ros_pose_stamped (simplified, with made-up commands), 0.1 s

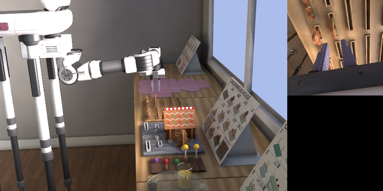R 664 319 923, 0 0 -100, 100 2 0, 25. Base. Camera 589 -1731 1529, 0 95 -30, 100 -1 -4
pose: {position: {x: 0.6642, y: 0.3188, z: 0.9227}, orientation: {x: -0.699, y: -0.715, z: 0.002, w: 0.002}}
gripper: {position: 0.0245}
base: {forward: 0.0000, left: 0.0000, turn_left: 0.000}

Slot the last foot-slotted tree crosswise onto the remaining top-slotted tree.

pose: {position: {x: 0.6636, y: 0.3183, z: 0.9087}, orientation: {x: -0.700, y: -0.714, z: -0.001, w: 0.001}}
base: {forward: 0.0000, left: 0.0001, turn_left: 0.000}
